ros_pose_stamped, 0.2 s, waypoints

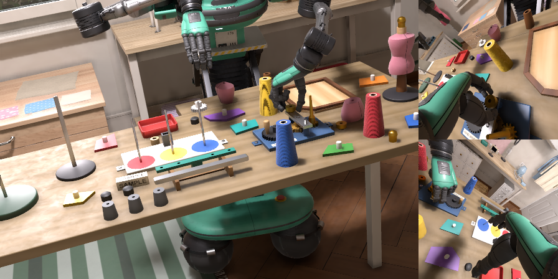R 452 -95 205, 1 -1 -100, 100 0 1, 96, tips 15 -12 123, 21 106 124, 4 106 125, -13 107 122, -28 104 102. L 572 113 63, 1 -1 -100, 63 78 0, 32, tips 15 -23 124, 24 -70 126, 6 -71 125, -10 -41 66, -21 -39 59. Camera 2001 -187 671, -91 4 -42, 11 98 -14
right_pose: {position: {x: 0.4519, y: -0.0954, z: 0.2047}, orientation: {x: 0.708, y: 0.706, z: 0.002, w: 0.006}}
right_gripper: {position: 0.0960}
right_thumb: {thumb_x: 0.0149, thumb_y: -0.0120, thumb_z: 0.1231}
right_index: {index_x: 0.0211, index_y: 0.1056, index_z: 0.1242}
right_middle: {middle_x: 0.0039, middle_y: 0.1063, middle_z: 0.1253}
right_ring: {ring_x: -0.0125, ring_y: 0.1067, ring_z: 0.1216}
right_little: {little_x: -0.0281, little_y: 0.1043, little_z: 0.1022}
left_pose: {position: {x: 0.5716, y: 0.1126, z: 0.0633}, orientation: {x: 0.333, y: 0.943, z: -0.003, w: 0.005}}
left_gripper: {position: 0.0323}
left_thumb: {thumb_x: 0.0149, thumb_y: -0.0229, thumb_z: 0.1244}
left_index: {index_x: 0.0236, index_y: -0.0697, index_z: 0.1258}
left_middle: {middle_x: 0.0064, middle_y: -0.0706, middle_z: 0.1254}
left_ring: {ring_x: -0.0099, ring_y: -0.0405, ring_z: 0.0658}
left_little: {little_x: -0.0210, little_y: -0.0389, little_z: 0.0593}

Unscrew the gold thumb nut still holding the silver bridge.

right_pose: {position: {x: 0.4519, y: -0.0950, z: 0.2048}, orientation: {x: 0.708, y: 0.706, z: 0.002, w: 0.007}}
left_pose: {position: {x: 0.5715, y: 0.1129, z: 0.0631}, orientation: {x: 0.326, y: 0.945, z: -0.003, w: 0.003}}
left_gripper: {position: 0.0224}
left_thumb: {thumb_x: 0.0148, thumb_y: -0.0274, thumb_z: 0.1244}
left_index: {index_x: 0.0236, index_y: -0.0642, index_z: 0.1258}
left_middle: {middle_x: 0.0064, middle_y: -0.0661, middle_z: 0.1255}
left_ring: {ring_x: -0.0099, ring_y: -0.0406, ring_z: 0.0658}
left_little: {little_x: -0.0215, little_y: -0.0393, little_z: 0.0589}
